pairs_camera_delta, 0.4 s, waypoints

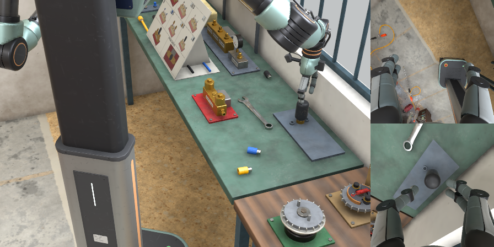R 395 -97 1683, 1 81 59, 46 -53 71, 54, tips 0 -36 145, 12 35 146, -12 35 146. L -407 -265 1808, 0 63 78, 97 20 -16, 126, tips 0 75 145, 12 -74 147, -12 -74 147. Base. Camera 1043, -1 -81 -59

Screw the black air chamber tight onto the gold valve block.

R: position x=-1 y=+35 z=+26 rotation rx=-0.2 ry=+0.6 rz=+0.0 grip=+1 thumb thumb_x=+0 thumb_y=+0 thumb_z=+0 index index_x=+0 index_y=+0 index_z=+0 middle middle_x=+0 middle_y=+0 middle_z=+0 | L: position x=+0 y=+0 z=+0 rotation rx=+0.0 ry=+0.0 rz=+0.0
